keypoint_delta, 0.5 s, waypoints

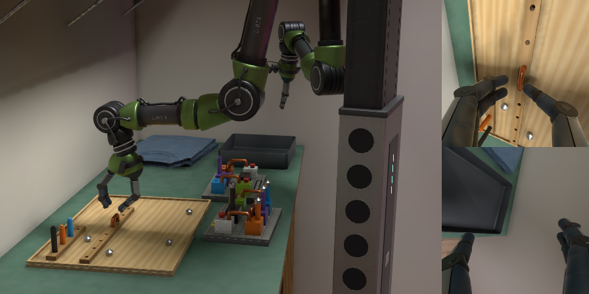R 200 387 2352, -21 67 71, -18 -74 64, 126, tips 0 -75 146, 12 74 147, -12 74 147. L -282 584 1671, -30 95 5, 94 31 -15, 22, tips 0 20 146, 12 -19 146, -12 -19 147. Base. Camera 1481, 0 25 97, 100 0 0

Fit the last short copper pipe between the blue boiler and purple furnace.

R500500500501500500501500500t500500500i500500500m500500500 L499528501496499498504502496t500500500i500500500m500500500 B500500500
